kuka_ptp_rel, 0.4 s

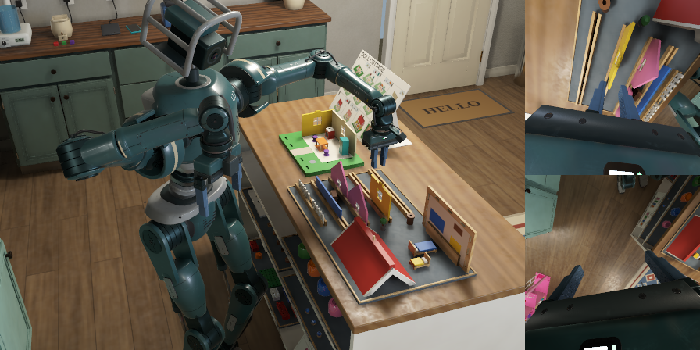R joints 151 62 -122 107 -59 105 -139, 365 -321 459, 0 0 -100, 0 100 0, 110. L joints 86 75 -95 97 -92 81 -11, 430 429 179, 0 0 -100, -54 -84 0, 23. Torso joints 471. Base. Camera 1066 -1164 1213, -48 69 -54, 83 56 -2

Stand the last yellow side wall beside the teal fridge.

R: PTP_REL {A1 0.04, A2 0.02, A3 0.01, A4 0.07, A5 0.02, A6 0.01, A7 0.06}
L: PTP_REL {A1 -2.87, A2 -7.94, A3 -0.28, A4 -6.09, A5 -0.74, A6 -2.59, A7 -3.05}
